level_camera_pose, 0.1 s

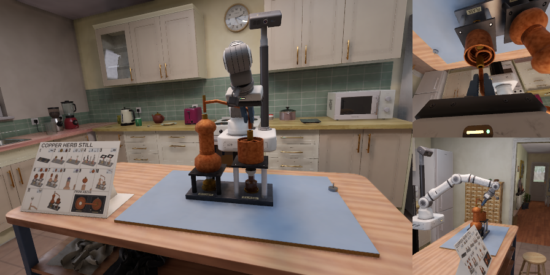R 144 95 731, 22 83 52, -91 -1 41, 11. Base. Camera 402, -1 20 98, 100 7 0
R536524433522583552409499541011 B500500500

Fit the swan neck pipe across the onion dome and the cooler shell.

R536524433523582552409499541007
